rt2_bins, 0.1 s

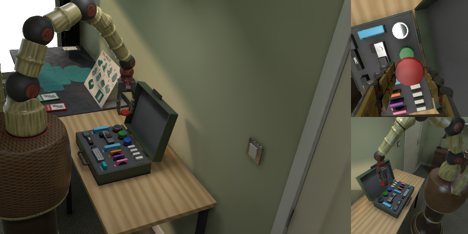R 594 183 251, -1 -1 -100, 95 -32 0, 57. Base. Camera -272 -1371 1209, 54 69 -48, 82 -57 10

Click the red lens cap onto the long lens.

0 128 143 118 128 128 127 161 128 128 128
